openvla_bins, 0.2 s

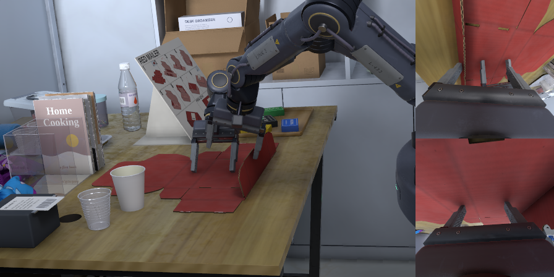R 14 73 1743, -8 94 -33, 96 -2 -29, 90. L 60 22 1666, -11 78 62, -97 -23 11, 105. Base. Camera 1296, -10 -96 -26

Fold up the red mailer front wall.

128 127 128 128 128 128 209 154 118 109 108 132 127 164 128 128 128
